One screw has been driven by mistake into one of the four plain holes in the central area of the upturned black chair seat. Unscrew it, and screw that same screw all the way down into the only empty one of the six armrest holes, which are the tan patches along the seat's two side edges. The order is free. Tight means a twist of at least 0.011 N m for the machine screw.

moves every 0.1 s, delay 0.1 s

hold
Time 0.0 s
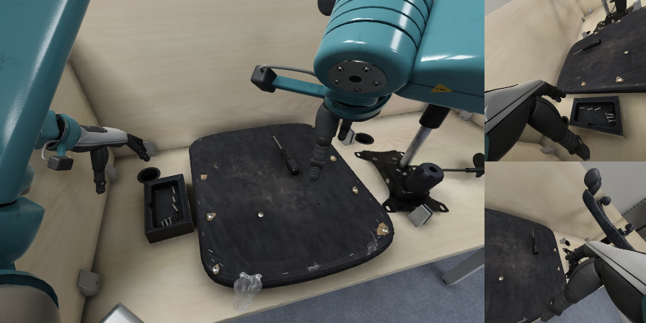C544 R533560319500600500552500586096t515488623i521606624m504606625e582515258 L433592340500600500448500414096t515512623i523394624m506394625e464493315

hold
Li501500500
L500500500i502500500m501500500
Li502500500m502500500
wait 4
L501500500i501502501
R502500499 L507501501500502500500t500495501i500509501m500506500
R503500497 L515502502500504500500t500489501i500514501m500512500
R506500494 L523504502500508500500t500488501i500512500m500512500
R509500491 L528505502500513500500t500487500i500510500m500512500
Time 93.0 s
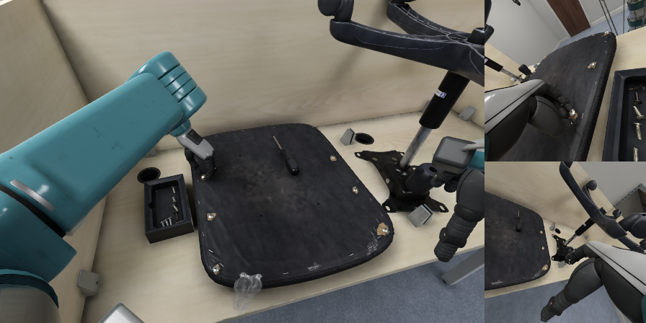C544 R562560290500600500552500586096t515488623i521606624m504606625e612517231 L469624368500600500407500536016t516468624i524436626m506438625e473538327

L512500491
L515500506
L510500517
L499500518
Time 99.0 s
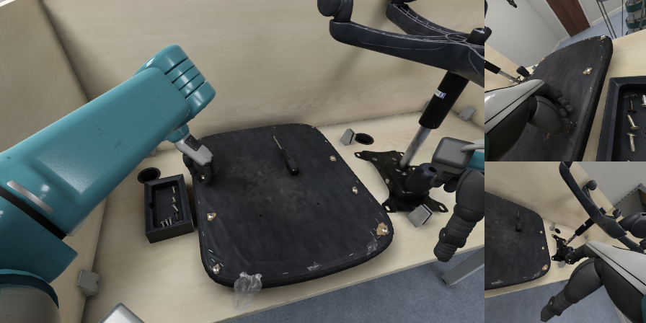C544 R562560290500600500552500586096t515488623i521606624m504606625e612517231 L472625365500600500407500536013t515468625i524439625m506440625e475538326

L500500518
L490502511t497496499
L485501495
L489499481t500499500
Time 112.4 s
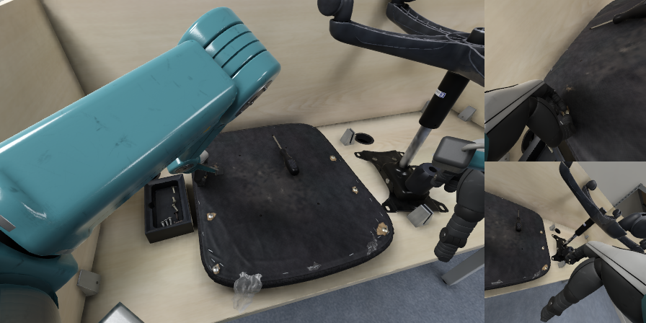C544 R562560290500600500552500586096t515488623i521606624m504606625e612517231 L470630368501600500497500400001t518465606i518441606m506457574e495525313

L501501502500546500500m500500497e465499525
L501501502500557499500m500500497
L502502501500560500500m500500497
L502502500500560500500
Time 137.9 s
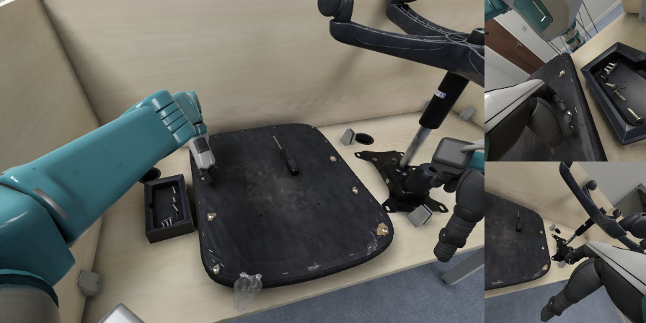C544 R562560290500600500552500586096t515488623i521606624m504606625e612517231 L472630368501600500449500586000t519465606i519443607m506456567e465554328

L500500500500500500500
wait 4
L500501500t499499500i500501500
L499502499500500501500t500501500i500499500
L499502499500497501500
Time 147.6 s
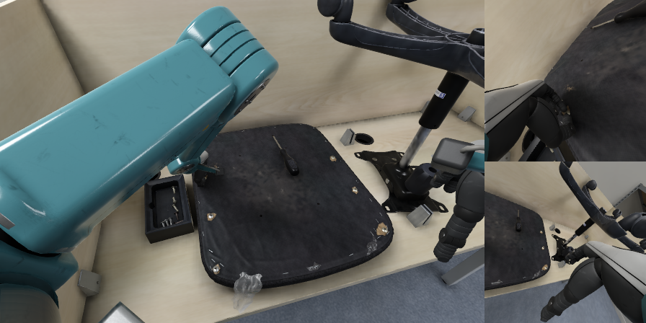C544 R562560290500600500552500586096t515488623i521606624m504606625e612517231 L470630368500600501497501400001t518465605i518442607m506457570e494525314

L502503502500548501500t500496499m500500497e467502524
L503503502499559500500i501506498m500500497
L504502501499561500500t500497499i501504499m500500497
L504503500500562500500t500498499i501503499m500499499
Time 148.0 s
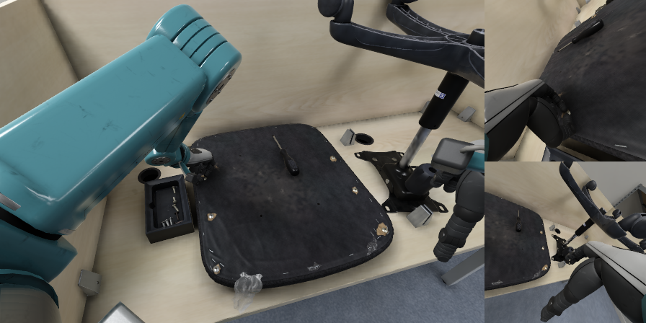C544 R562560290500600500552500586096t515488623i521606624m504606625e613517231 L470630369500600501430500429000t518465606i519444608m506457566e481527323

L504503499500562500500t500497499
L503503498499562500500i500502499m500500501
L503503498499561501500
L502503497500561501500
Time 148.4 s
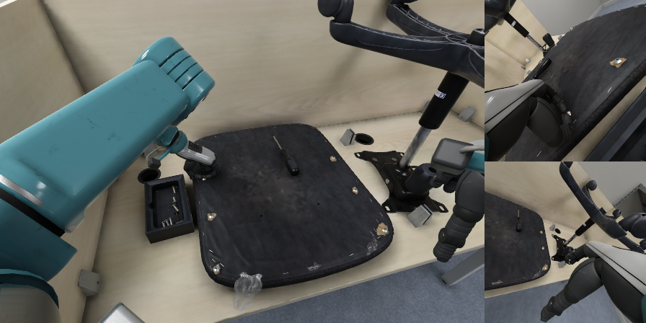C544 R562560290500600500552500586096t515488623i521606624m504606625e613517231 L471630369500600500400500508000t518466606i519444608m506456566e473538327

L502503497500561501500
L501503497500561501500
L500503497500557500500m500500501
L499503498500537500500
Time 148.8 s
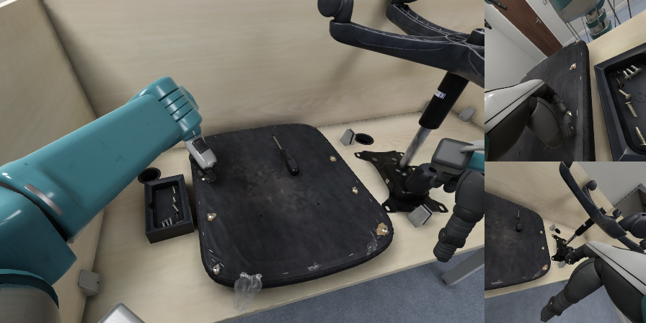C544 R562560290500600500552500586096t515488623i521606624m504606625e612517231 L472630368501600501440500580001t519466606i519444607m506456566e466552328

L499503498500515501500
L499503499500504501500
hold
hold
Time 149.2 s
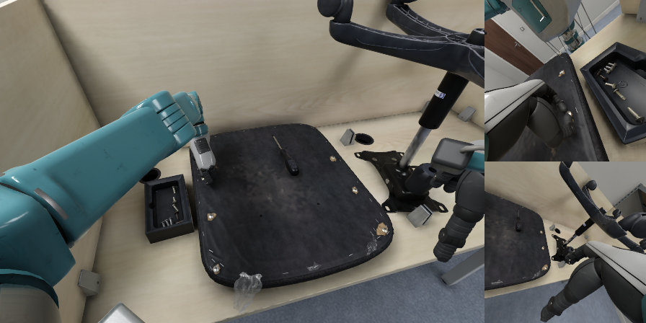C544 R562560290500600500552500586096t515488623i521606624m504606625e612517231 L472630368500600501451500587001t519466606i519444607m506456567e465554328

L500500500500500500500
hold
hold
hold
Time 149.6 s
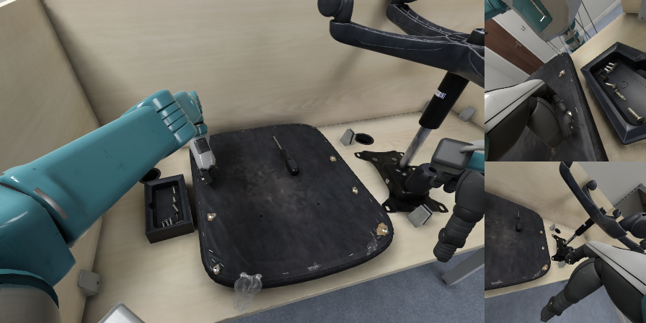C544 R562560290500600500552500586096t515488623i521606624m504606625e613517231 L472630368501600501450500587000t519466606i519444607m506456567e466554328

L500500500500500500500
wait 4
Lt500499499i500501499
Lt500501500i500499500
hold
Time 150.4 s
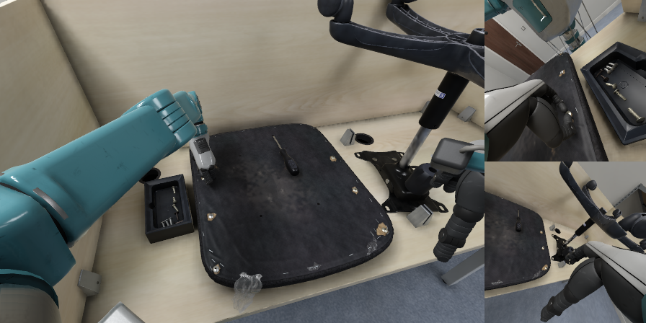C544 R562560290500600500552500586096t515488623i521606624m504606625e612517231 L472630368501600501450500587001t519466606i519443607m506456567e466554328

Lt500502500i500498500
Lt500503500i500497500
Lt500504500i499496500
Li499496500m500500501
Lt499500500m500500504
L500500500499493501500t499500500i500498500m500500505
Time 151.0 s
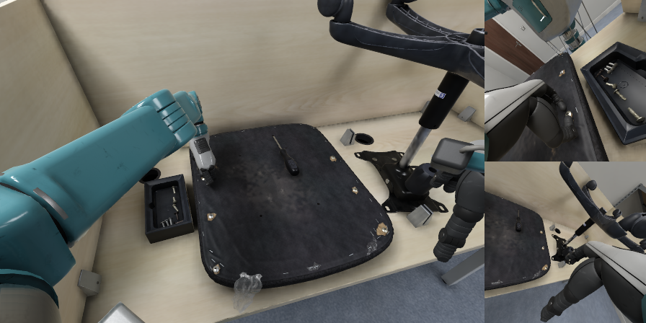C544 R562560290500600500552500586096t515488623i521606624m504606625e612517231 L472630368501600501450500587007t519470606i518439607m506456568e466554328

L499501501499479501500m500500505
L498501501500469500500i500499500m500500502
L498500501500465500500m500500502
L499500500500474500500
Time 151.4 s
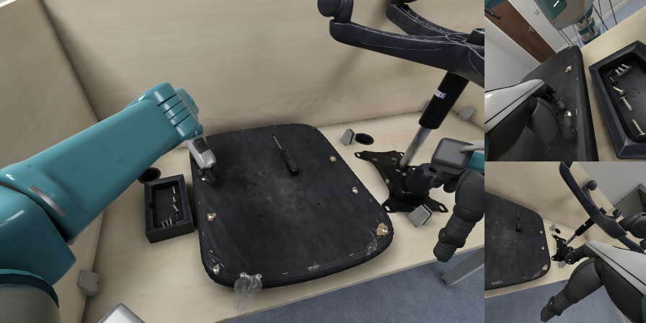C544 R562560290500600500552500586096t515488623i521606624m504606625e612517231 L471630368500600500425500566007t518469606i518437607m506457573e469547328

L499500500500488500500
hold
hold
hold
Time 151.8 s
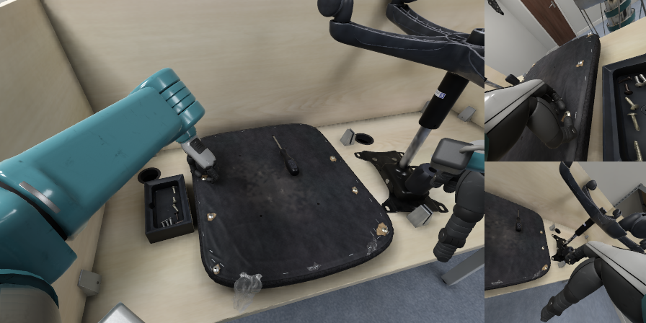C544 R562560290500600500552500586096t515488623i521606624m504606625e612517231 L471630368500600500414500552008t518469606i518437607m506457574e470546328

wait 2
L501501501500477500500
L501501501500453500500t500497499i500502499m500500499
L500501500500444500500t500495498i500504499m500500497
L498501500500444500500
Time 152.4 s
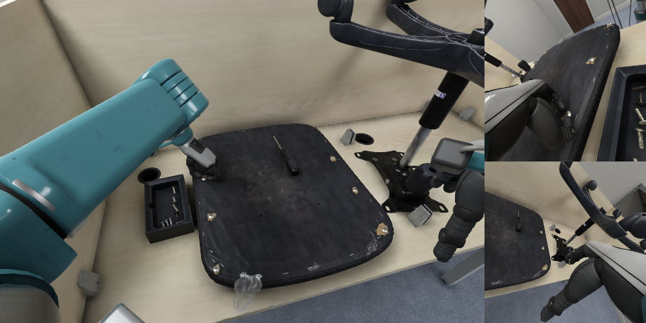C544 R562560290500600500552500586096t515488623i521606624m504606625e612517231 L471630369500600500401500511006t518468606i518438607m506457573e474537327

L498501500500443500500m500500497
L499501499500443500500m500500497
L500501499500444500500t501498500i500500501m500500497
L500501500500444500500i500499501m500500497e522482485
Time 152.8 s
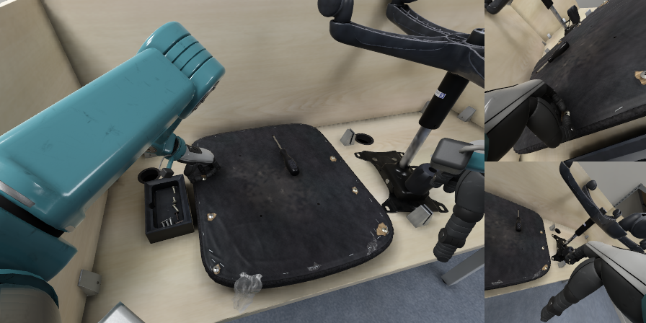C544 R562560290500600500552500586096t515488623i521606624m504606625e612517231 L470631369500600500426500433002t517466605i519441606m507457569e482527323

L500501500500444500500t501500500m500499499e533491478
L499502499500447500500t501499500i500500501m500500501
L500501499500466500500t501497499i500502500m500500501e527504481
L501501500500491501500t501496499m500500499
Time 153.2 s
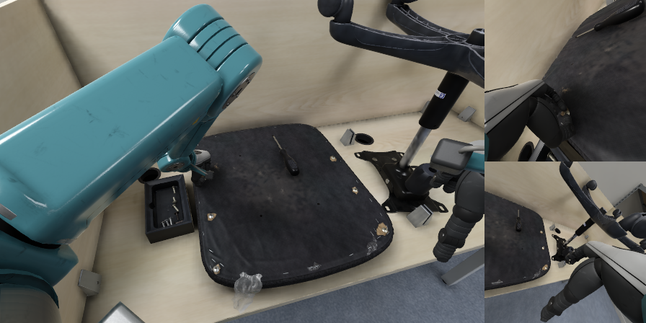C544 R562560290500600500552500586096t515488623i521606624m504606625e612517231 L470630368501600500493500400002t518465605i519441606m507456568e494525314

L501502502500523501500t500496499i500503499m500499498e486502511
L501502502500547501500t500495499i500504499m500500497e465500525
L502502502500558500500t500495498m500500497
L503502502500561500500t500497499i500502500m500499498
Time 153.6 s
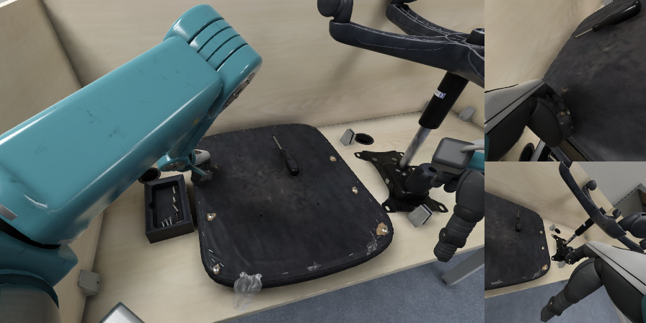C544 R562560290500600500552500586096t515488623i521606624m504606625e613517231 L470630368499600500456500410000t518464606i519442606m507456565e484525321

L503502501500561499500t500498499i500501500m500499500
L503502501500561499500m500500502
L503502500500561500500
L503502500500561500500
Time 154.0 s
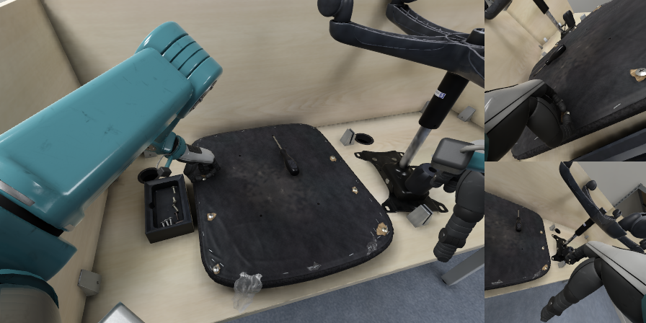C544 R562560290500600500552500586096t515488623i521606624m504606625e613517231 L471630369500600501403500476001t518465606i519443606m507456565e475535326

L503502499500561500500m500500501
L502502499500561500500
L502502499500561500500
L502502498500557500500
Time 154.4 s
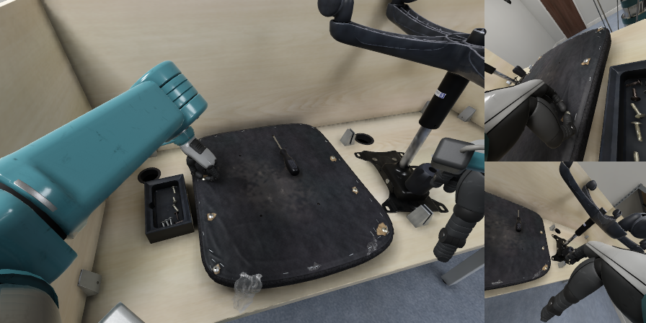C544 R562560290500600500552500586096t515488623i521606624m504606625e613517231 L472630368500600501419500559001t519465606i519443606m507456566e468549328

L501502498499537501500
L501502498499515501500
hold
hold
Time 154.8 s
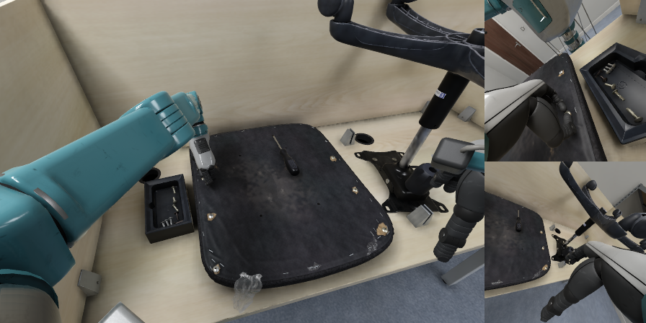C544 R562560290500600500552500586096t515488623i521606624m504606625e612517231 L472630368500600500451500587001t519465606i519443606m507456566e465554328

L500500500500500500500
hold
hold
hold
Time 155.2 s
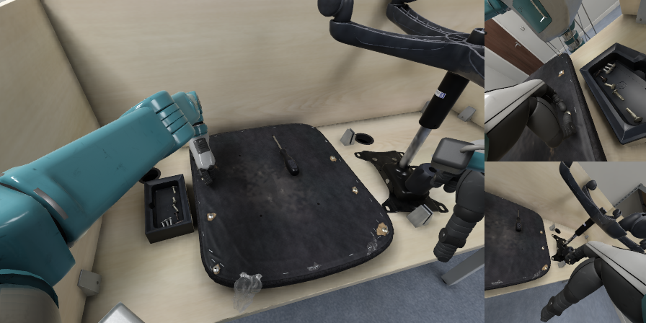C544 R562560290500600500552500586096t515488623i521606624m504606625e612517231 L471630368500600500451500587001t519465606i519442606m507456566e465554328

L500500500500500500500
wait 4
Lt500499500
Lt500501500i500499500
hold
Lt500502500i500498500
Lt500503500i500497500
Lt500504500
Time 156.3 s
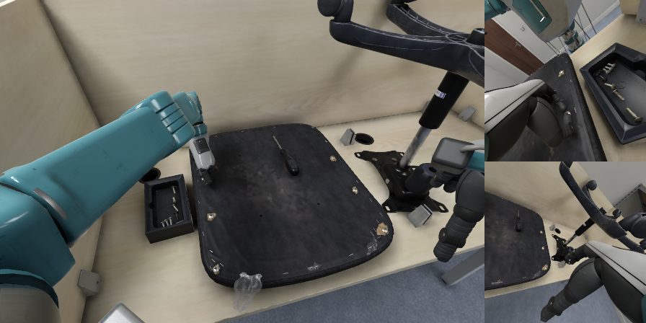C544 R562560290500600500552500586096t515488623i521606624m504606625e612517231 L471630368500600500451500587002t519465606i519441606m507456567e465554328

Li499497500
Li499498501
L499499501500492500500t500504501i499498501
L500499502500478500500t500505501
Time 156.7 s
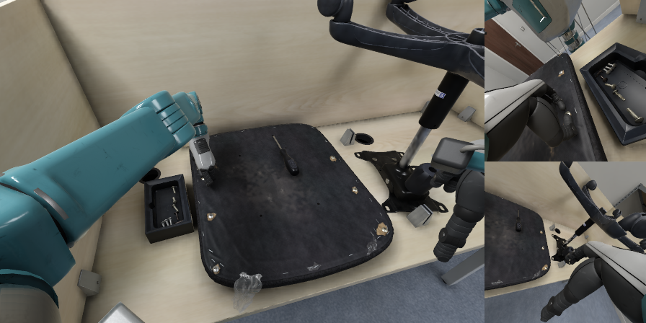C544 R562560290500600500552500586096t515488623i521606624m504606625e612517231 L472630368500600500447500585005t519467606i518438606m507456567e466553328

L499499502500468500500
L498500502500465500500
L498500501499473500500t500502500
hold
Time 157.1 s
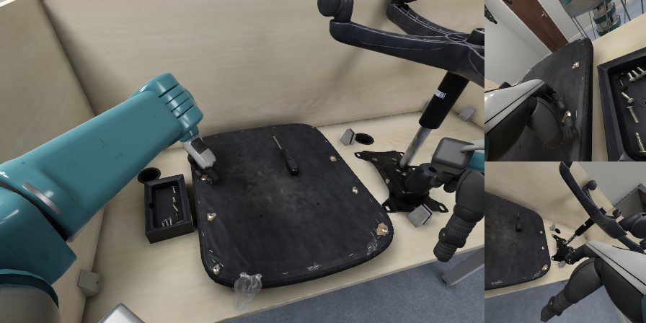C544 R562560290500600500552500586096t515488623i521606624m504606625e612517231 L471630368500600500416500554009t519471606i518437607m507456567e469546328

Lt500499500i500501500m500500501
L500500500500500500500t499499500i500500501m500501504
Lt499499500m500501505
Li500499500
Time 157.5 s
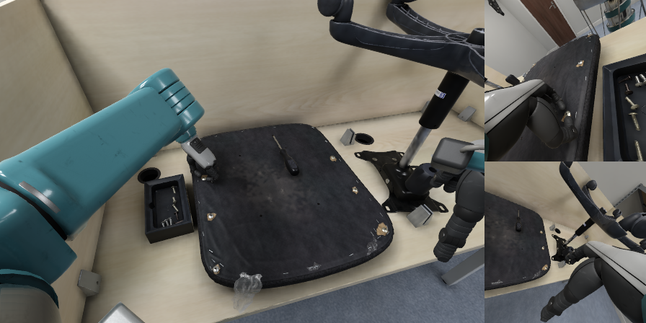C544 R562560290500600500552500586096t515488623i521606624m504606625e612517231 L471630368500600500414500552008t518470606i518438608m507457570e470546328

hold
hold
L500500500500498500500m500500503
L501501500500488500500t500498500i500501500m500500502
L501501500500477500500t500496499i500503499m500500499
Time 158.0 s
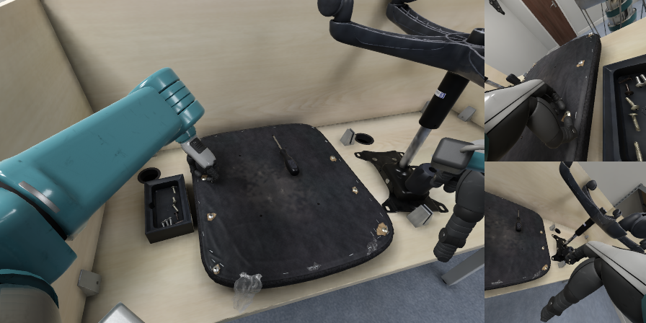C544 R562560290500600500552500586096t515488623i521606624m504606625e612517231 L471630368500600500411500546007t518469606i518437607m507457574e470545328

L500501500500472500500t500495498i500504498m500500497
L499501500500470500500i500503499m500500497
L500501500500470500500m500500497
L501501500500471500500t500502501i499497502m500500502
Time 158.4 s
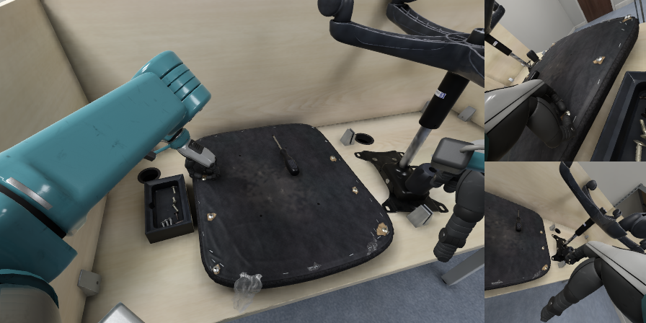C544 R562560290500600500552500586096t515488623i521606624m504606625e613517231 L471630368500600500400500504002t517466605i518441606m507457570e474538327

L500501500500472500500t501503502i499496503m500501503
L500501500500482500500t501503502i499495503
Lm500500502
hold
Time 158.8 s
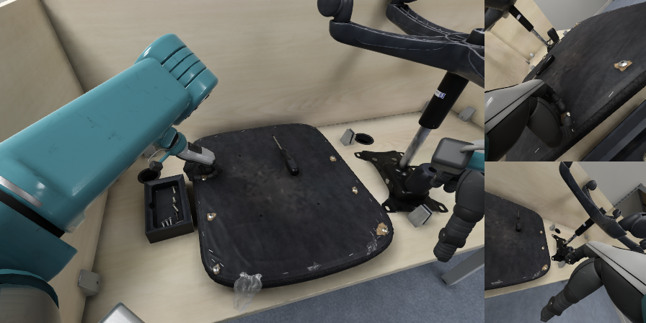C544 R562560290500600500552500586096t515488623i521606624m504606625e612517231 L471630369501600500403501477006t518469606i518438607m507458573e476534326

L500500500500500500500i499497502m500499501
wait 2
Lt500499500
hold
Lt500499499
L500501501500500500500
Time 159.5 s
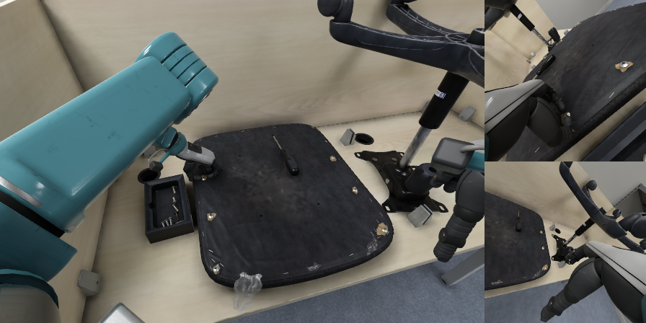C544 R562560290500600500552500586096t515488623i521606624m504606625e612517231 L471630368501600500403501477007t518469607i518437608m507457574e476533326

L500502501500498501500
L499502501500497501500i500499501
L499502501500497501500i500499501
L499502501500497500500
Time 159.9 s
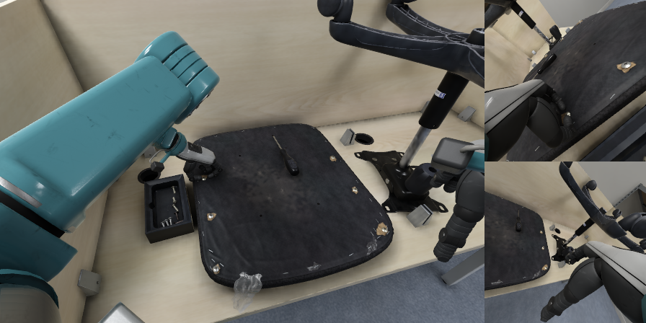C544 R562560290500600500552500586096t515488623i521606624m504606625e612517231 L471630369500600500404500473006t518468606i518437608m507457574e476533326

L499503501500497500500
L499503501500497500500
L499503500500497501500i500500501
Lt500496500i500504500
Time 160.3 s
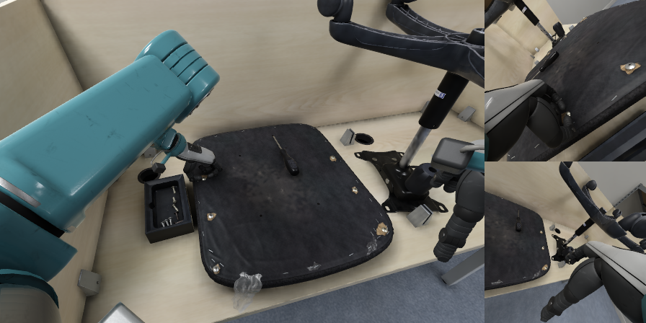C544 R562560290500600500552500586096t515488623i521606624m504606625e612517231 L471630369500600500405500468006t518468606i518437608m507457574e477533326

Li500505500
Lt500499500
Lt500502500i501504501
Li501504501
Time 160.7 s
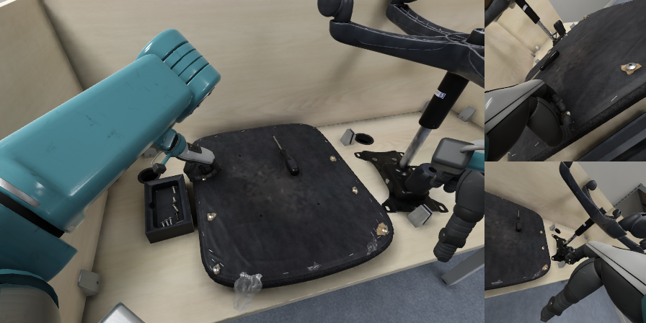C544 R562560290500600500552500586096t515488623i521606624m504606625e612517231 L471630369500600500405500468003t518467606i519442607m507457574e477533326

Li500504501
Li499500500
Lt500498499i500501499
Lt500495498i500503498m500500497
L499503500500501500500t500494498i501504498
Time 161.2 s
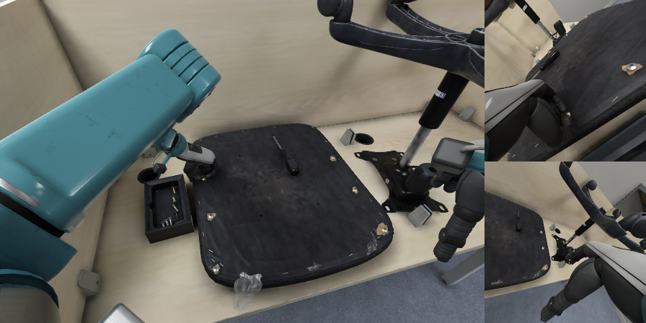C544 R562560290500600500552500586096t515488623i521606624m504606625e612517231 L471630369500600500405500468002t518468606i519444607m507457573e477533326

L500502500500513500500i501505498m500500497
L501503500500530500500m500500497
L501503500500541500500t500497499i501504499m500500497
L501503499500544500500m500500497
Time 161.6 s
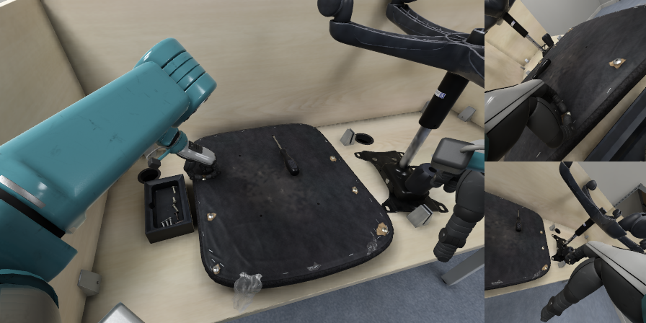C544 R562560290500600500552500586096t515488623i521606624m504606625e612517231 L471630369501600500400501503001t519466606i519444607m507457569e474538327

L500503499500545501500i500503499m500500497
L500503499500544501500m500499498
L500503499500532500500
L499503500500515500500
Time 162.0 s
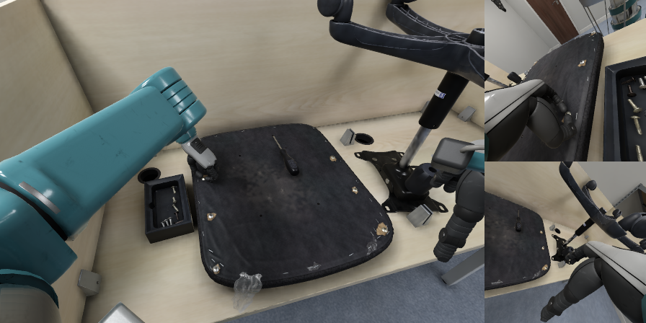C544 R562560290500600500552500586096t515488623i521606624m504606625e612517231 L472630368500600500417500556001t519466606i519444607m507456566e469547328

hold
hold
L500500500500500500500
hold
hold
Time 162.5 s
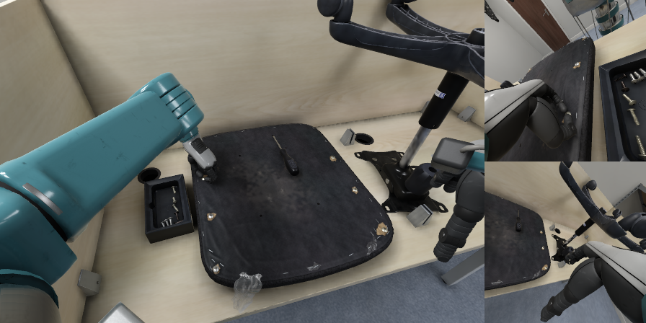C544 R562560290500600500552500586096t515488623i521606624m504606625e612517231 L472630368500600500419500559001t519466607i519444608m507456566e469547328

hold
Lt499498499m500500501
Lt499499500i500501500m500500501
Lt500501500i500499500m500500499
Lt500502500i500498500m500500499
Lt500503500i500497500
Lt500504501i499497500
Lt500505501i499496500
Lt500505500i499496500
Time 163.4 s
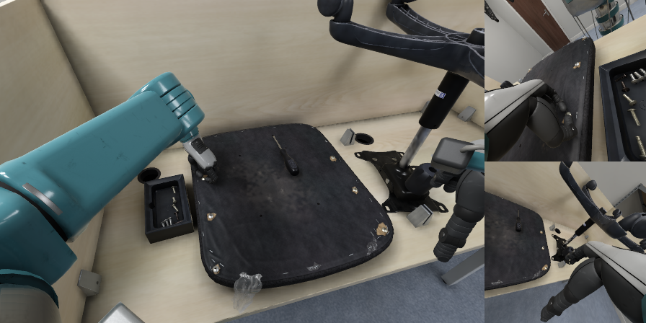C544 R562560290500600500552500586096t515488623i521606624m504606625e612517231 L472630368500600500419500559004t519468607i518441607m507456566e469547328

L499500501500498500500t500506500
L498500502500486501500
L496500502500472501500t500506501i500499501
L495500502500466500500t500505500
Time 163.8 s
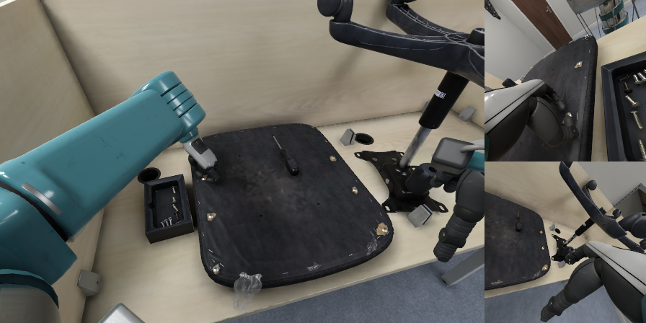C544 R562560290500600500552500586096t515488623i521606624m504606625e612517231 L472630368500600500412499547010t519472606i518438607m507456566e471544328

L497500501500467500500t499500500i500499501m499501508
L499500500500479500500t498497499i500501499
Lt499494498i501503498m500500503
Lt500494498i501505498m500500497
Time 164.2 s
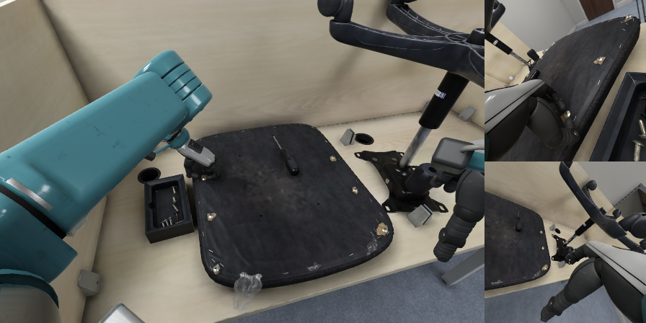C544 R562560290500600500552500586096t515488623i521606624m504606625e612517231 L471630369500600500401500511009t518472606i518438607m506457573e473539327

Li500503499
Lt500500502i499496502m500500502
Lt500502502m500499504
hold
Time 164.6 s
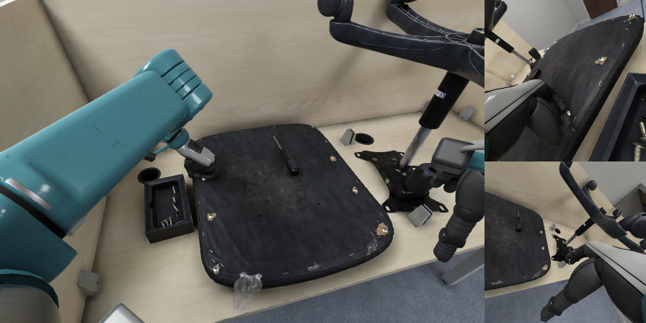C544 R562560290500600500552500586096t515488623i521606624m504606625e612517231 L471630368500600500401500511005t518468606i518439607m506457571e473539327

Lm500500502
hold
Lm500500501
L500501500500496500500t500499500
L501501500500477500500i500501500
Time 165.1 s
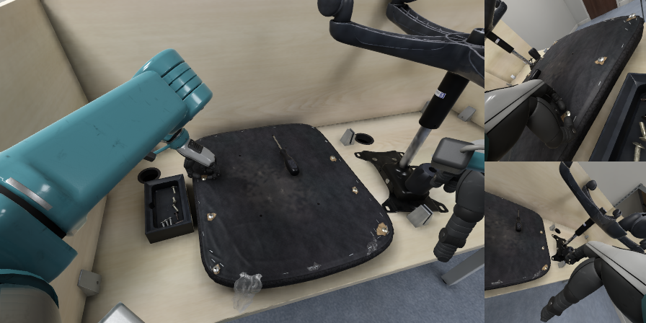C544 R562560290500600500552500586096t515488623i521606624m504606625e612517231 L471630368500600500400500509008t518469607i518437608m506457574e474539327

L501501501500456500500
L500501501500446500500
L499501500500444500500
L498502499500444500500e520478487
